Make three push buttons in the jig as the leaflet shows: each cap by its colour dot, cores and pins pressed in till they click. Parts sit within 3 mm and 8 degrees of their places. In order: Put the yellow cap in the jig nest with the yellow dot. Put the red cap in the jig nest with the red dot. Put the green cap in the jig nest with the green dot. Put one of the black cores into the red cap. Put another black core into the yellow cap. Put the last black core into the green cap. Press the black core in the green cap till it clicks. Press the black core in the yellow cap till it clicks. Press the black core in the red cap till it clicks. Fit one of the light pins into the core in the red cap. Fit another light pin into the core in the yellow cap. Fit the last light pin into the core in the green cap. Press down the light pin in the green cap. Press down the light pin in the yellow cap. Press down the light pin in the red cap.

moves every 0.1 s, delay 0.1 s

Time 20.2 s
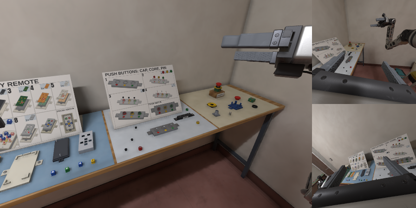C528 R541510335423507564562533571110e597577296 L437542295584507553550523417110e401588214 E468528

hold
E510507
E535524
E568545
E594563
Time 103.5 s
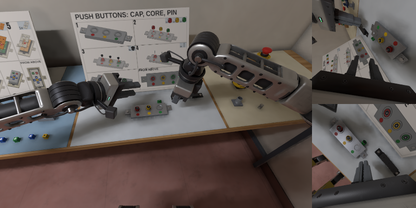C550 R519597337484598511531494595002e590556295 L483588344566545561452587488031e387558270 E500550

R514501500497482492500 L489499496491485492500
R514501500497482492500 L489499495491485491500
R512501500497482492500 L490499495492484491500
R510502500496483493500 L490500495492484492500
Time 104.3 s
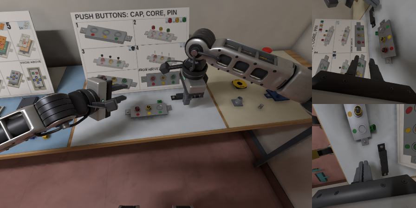C550 R529601337500600500487500599002e589551298 L474588340547548574486587452031e387567261 E500550

R502522501 L489500495491485492500
R500516500 L489500494492484492500e503506496
R499508500 L489500494492484492500
R500505500 L490500494491485492500
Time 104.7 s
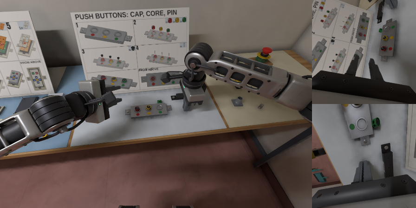C550 R529609337500600500487500599002e589555296 L469588337536553577508580441031e388570258 E500550

R500504500 L490500494491485491500
R500503500 L489501494491485492500
L488501494491485492500
L489500494491485492500
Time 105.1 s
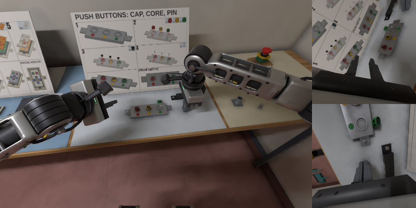C550 R529610337500600500487500599002e589556296 L464588334524560576535568435031e390573257 E500550

L490500493491484492500
L490500493492484492500
L490501493492485492500
L489501494491485492500
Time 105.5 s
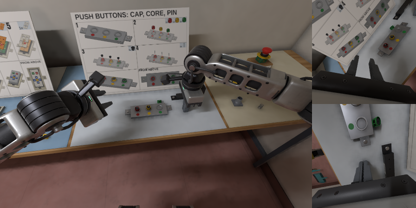C550 R529610337500600500487500599002e589556296 L460588332516566573555556438031e392575257 E500550

L489501493491485492500
L490500493491485492500
L490500493491485492500
L490500493491485492500
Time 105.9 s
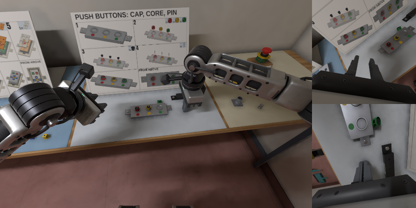C550 R529610337500600500487500599002e589556296 L455588329509574566574540446031e394578258 E500550

L490501492491484492500
L490501492491484492500e499496505
L490501493491485492500e491487507
L490500493491485492500e487483507
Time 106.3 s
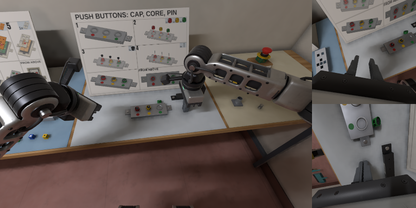C550 R529610337500600500487500599002e589556296 L451588325504582557589523460031e396578259 E500550

L491500492491485492500e487482506
L491500492491485492500e486481504
L491500492492485492500e490486502
L492500493493487493500e495494500
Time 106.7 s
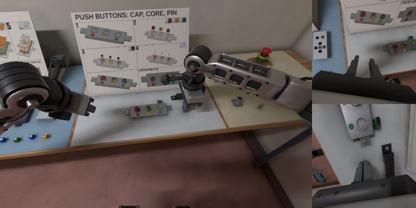C550 R529610337500600500487500599002e589556296 L446588322503589546598506482031e389569262 E500550

L493500494493489494500e496495500
Le497495500
L499500500499498499500
hold
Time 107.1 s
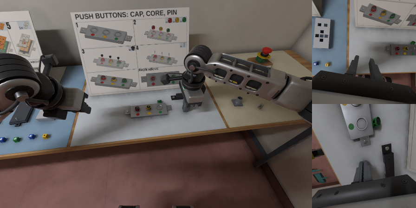C550 R529610337500600500487500599002e589556296 L445588320503591541600500492031e388568261 E500550

L500500500
R500500500500500499513
hold
hold
hold
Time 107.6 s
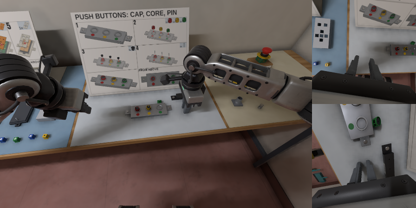C550 R529610337501600500487500599015e588555296 L445588320503591541600500492031e388568261 E500550

hold
hold
R500494500
R500488500
R498479501
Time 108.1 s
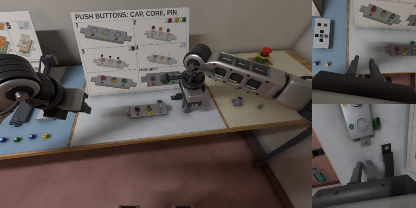C550 R529609337501600500487500599015e588555297 L445588320503591541600500492031e388568261 E500550

R495474502
R491476503500504500500
R490483504500509500503
R491491504500514500500e490502504
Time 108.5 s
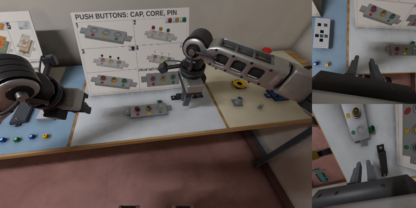C550 R527599338500600500491500600016e587551299 L445588320503591541600500492031e388568261 E500550

R491495504500517500500
R491498504500519500500
R491499504500519500503 L500500500
R491500504500519500500
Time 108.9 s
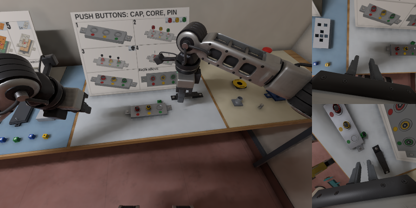C550 R523597340500600500517500599021e583552301 L445588320503591541600500492031e388568261 E500550

R490501504500519500500
R490500504500519500500
R491500504500518500504
R491500505501518500500
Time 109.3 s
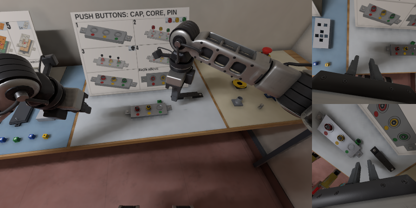C550 R519597342500600499544500590025e578552302 L445588320503591541600500492031e388568261 E500550

R490500504501518500500
R490500504500519500500
R490500504500519500503
R491500504500519500500
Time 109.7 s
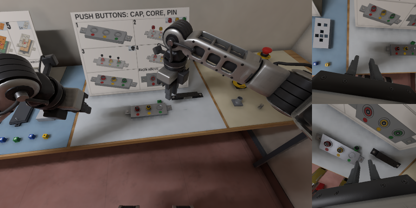C550 R514597344500600500567500574028e574553303 L445588320503591541600500492031e388568261 E500550

R491501504500518500500
R491502504500518500500
R490502504500518501500
R490504504500519500500
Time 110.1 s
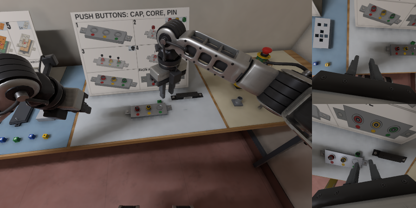C550 R510597345500600500585500553028e569553304 L445588320503591541600500492031e388568261 E500550

R490506505500519500503
R490508504501518500500
R490508504501517500500
R492507503500514500500
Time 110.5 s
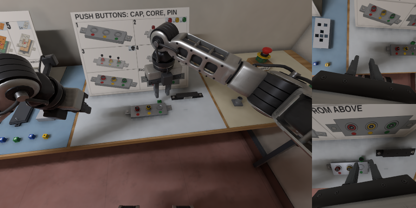C550 R506600347500600500596500528031e564555304 L445588320503591541600500492031e388568261 E500550

R494504502500510500500
R497502501500506500500
hold
hold
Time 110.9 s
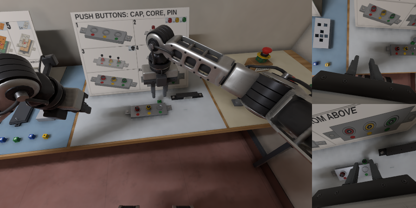C550 R504602348500600500599500515031e561555304 L445588320503591541600500492031e388568261 E500550

hold
R501507500
R501514501500499500500
R501516501
R500512500
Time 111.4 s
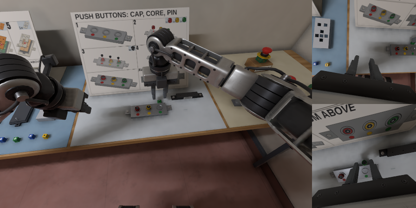C550 R504605348500600500599500515031e561556304 L445588320503591541600500492031e388568261 E500550

hold
R500502500
hold
R500500500500500500482
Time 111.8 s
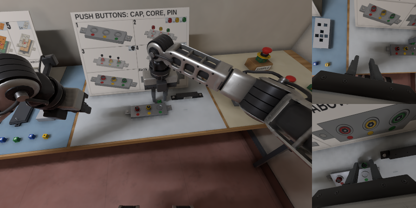C550 R504608348500600500599500516031e560558303 L445588320503591541600500492031e388568261 E500550

R500500500
hold
hold
R500500500500500500496
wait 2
R500495500
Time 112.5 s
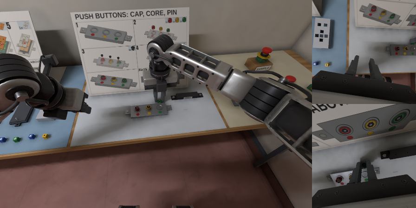C550 R504608348500600500599500516016e560558303 L445588320503591541600500492031e388568261 E500550

R500490500501500500500
R500491499503499501500
R500494498506498502500e510506496
R500496497510497503500
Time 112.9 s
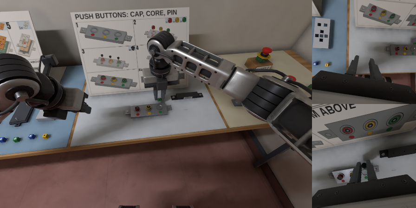C550 R504605348499600505598501517016e563558303 L445588320503591541600500492031e388568261 E500550

R500497496514496504500
R500497495516495504500
R500497494516495505500
R499497495516495505500
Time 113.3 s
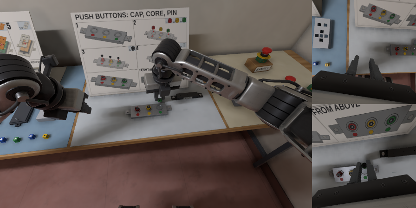C550 R504603346493597524597502523016e570561300 L445588320503591541600500492031e388568261 E500550

R499497495515495504500
R500498494516494504500
R500500492516494504500
R500501492516495505500
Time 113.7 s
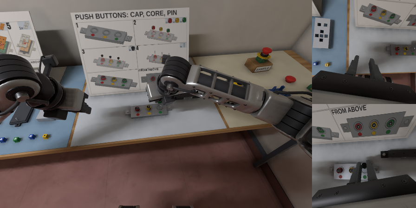C550 R504602343484588545595501532016e579564296 L445588320503591541600500492031e388568261 E500550

R500502492515496505500
R500502493512496503500
R500502495508497502500
R500501498
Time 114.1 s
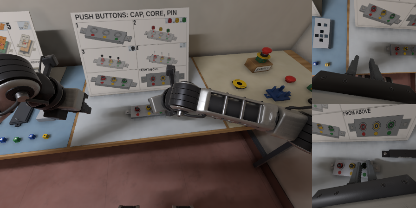C550 R504603340476576560593500538016e586568290 L445588320503591541600500492031e388568261 E500550

R500501499
R500500500500500500500
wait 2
R500502500
R500505500
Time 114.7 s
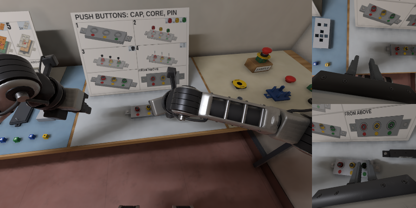C550 R504603340475575561592500538016e588569289 L445588320503591541600500492031e388568261 E500550

R499506500
R499505500
hold
hold
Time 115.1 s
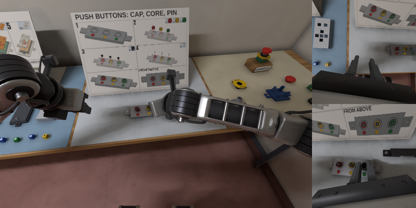C550 R504605340475575561592500538016e587570288 L445588320503591541600500492031e388568261 E500550

R500497500
R500494500
R500495500
R500498500
